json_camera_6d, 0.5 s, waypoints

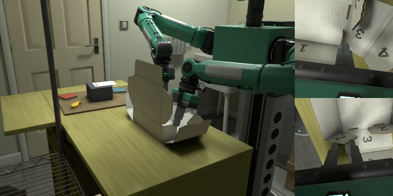R 65 -13 1182, 0 95 31, -87 15 -48, 27. L 109 93 962, -28 95 14, 50 27 -82, 0. Base. Camera 463, 0 -95 -32
{"right": {"position": [0.065, -0.013, 1.182], "rotation": [0.500, 0.272, -0.822, -0.866, 0.155, -0.475], "gripper": 0.027}, "left": {"position": [0.109, 0.093, 0.962], "rotation": [0.819, 0.159, 0.551, 0.501, 0.271, -0.822], "gripper": 0.000}, "base": [0.000, 0.000, 0.000]}

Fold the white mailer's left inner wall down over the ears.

{"right": {"position": [0.016, 0.015, 1.161], "rotation": [0.498, 0.272, -0.823, -0.867, 0.154, -0.474], "gripper": 0.027}, "left": {"position": [0.110, 0.100, 0.963], "rotation": [0.824, 0.144, 0.548, 0.501, 0.268, -0.823], "gripper": 0.000}, "base": [0.000, 0.000, 0.000]}
